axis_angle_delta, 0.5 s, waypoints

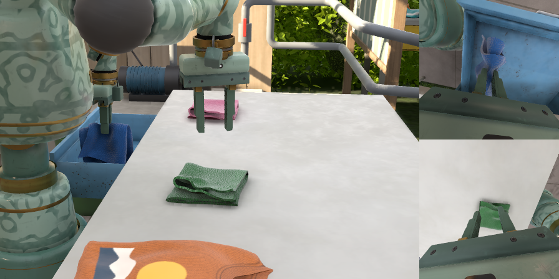R 353 -275 974, 1 0 -100, -100 0 -1, 39. L 180 264 806, -3 -7 -100, 32 95 -7, 12. Base. Camera 149 -1185 1269, 20 92 -33, 98 -21 0

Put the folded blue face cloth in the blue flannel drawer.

right position: 0.0 0.0 0.0
left position: -0.7 -2.5 -3.6; rotation: -1.00 0.07 0.00 1.2; gripper: 0.7
base: 0.0 0.0 0.0
